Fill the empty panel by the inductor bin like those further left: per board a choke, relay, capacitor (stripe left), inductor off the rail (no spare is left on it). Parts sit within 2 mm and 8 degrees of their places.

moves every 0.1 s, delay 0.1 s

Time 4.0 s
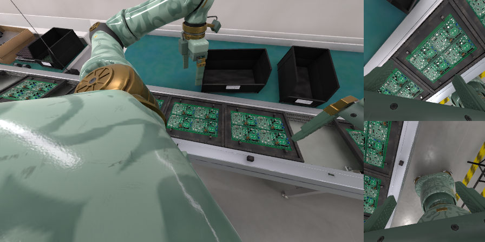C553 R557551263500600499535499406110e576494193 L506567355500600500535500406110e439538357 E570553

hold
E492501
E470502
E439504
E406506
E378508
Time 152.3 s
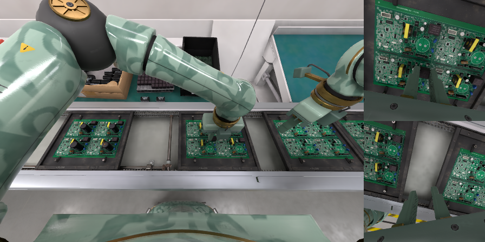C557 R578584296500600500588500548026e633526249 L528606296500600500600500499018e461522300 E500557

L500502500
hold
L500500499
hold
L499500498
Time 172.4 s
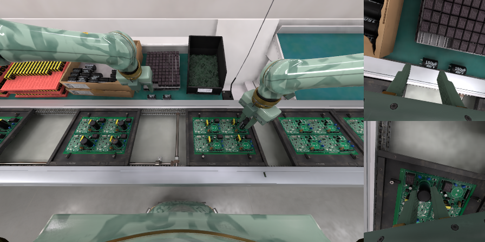C557 R559604312501600498545498411023e615518278 L459594348502594533600498498050e398520293 E500557

hold
hold
R499502499
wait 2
R500502500
R500502499 L500499500
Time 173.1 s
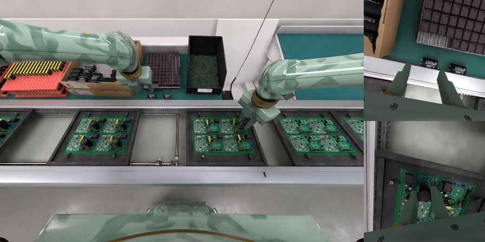C557 R559604312501600498545497411023e615518278 L459594348502594533600498498050e398520293 E500557

hold
hold
R499501498500500500500
R498500498501500499500
R499500498
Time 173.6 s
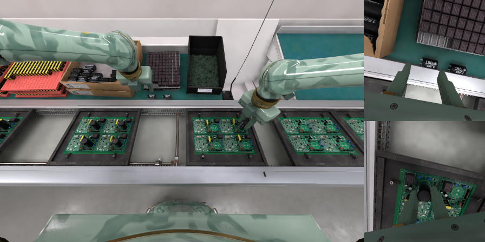C557 R559604312501600498544498410023e615518278 L459594348502594533600498498050e398520293 E500557

R500500499500500500500
R502500500
hold
R501500499
R500500498
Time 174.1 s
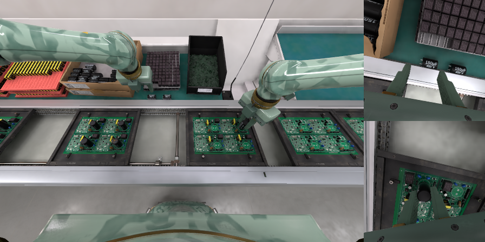C557 R559604311501600498544498410023e615518278 L459594348502594533600498498050e398520293 E500557

R500500499
hold
R499500501
hold
hold
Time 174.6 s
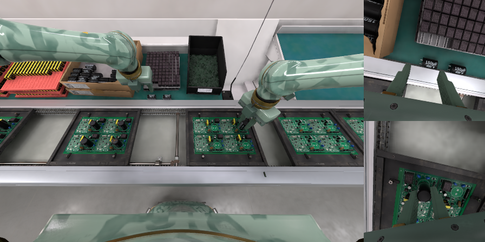C557 R559604311502600498544498410023e614518278 L459594348502594533600498498050e398520293 E500557

R500500500
hold
R500500499
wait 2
R501500499500499501500
R502500499500498501500
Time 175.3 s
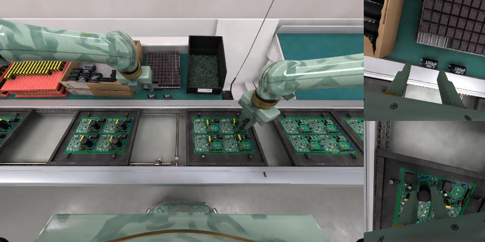C557 R559604311502600499545498411023e615518278 L459594348502594533600498498050e398520293 E500557

hold
R500500500
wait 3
R501500500
hold
R500500499
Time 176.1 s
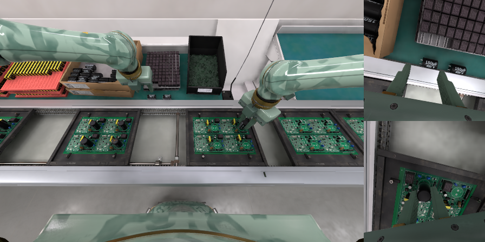C557 R559604311501600499546498411023e615518278 L459594348502594533600498498050e398520293 E500557

hold
R500500498
R500500499
hold
R500500500
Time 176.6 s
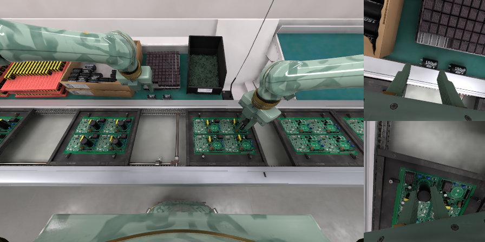C557 R559604311501600499546498411023e615518278 L459594348502594533600498498050e398520293 E500557

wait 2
R500500499500502500500
R500500499500504500500
R501500499
R501500500
R502500500
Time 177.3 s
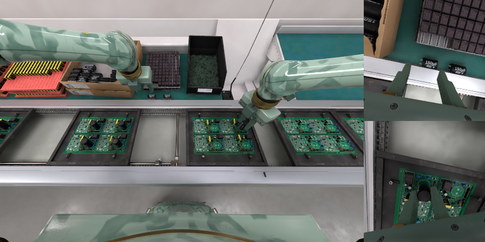C557 R559604311501600499543498410023e615518278 L459594348502594533600498498050e398520293 E500557

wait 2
R501500499
hold
R501500500
R500500500
hold
